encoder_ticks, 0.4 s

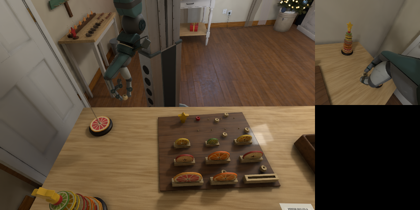R joints 77 73 114 -49 34, 197 -449 202, 37 -8 -93, -23 -97 -1, 6, tips 15 31 124, 15 61 126, 7 44 67. Torso joints 981. Base. Camera 597 -621 564, -55 43 -71, 67 74 -7
2922,2881,3347,1488,2436,6,15,31,124,15,61,126,7,44,67,981,0,0,2048

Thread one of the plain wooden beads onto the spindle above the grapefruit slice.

3037,2812,3317,1583,2432,0,15,38,123,16,55,124,7,44,67,981,0,0,2048
